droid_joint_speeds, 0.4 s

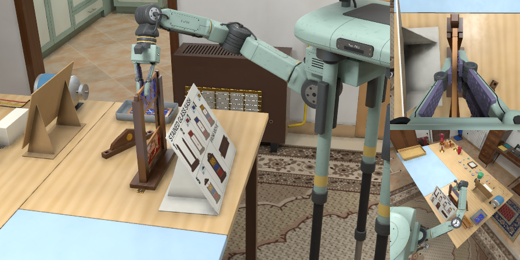R joints -11 110 -74 68 -59 91 -37, 552 510 321, -26 37 -89, 83 56 -1, 6. Torso joints 605. Base. Camera -883 1512 1056, 68 -58 -45, -66 -75 -4

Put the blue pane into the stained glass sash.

[0.12, -0.22, -0.12, 0.33, -0.13, -0.25, 0.04, 1.00, 0.000, 0.000, 0.000, 0.000]
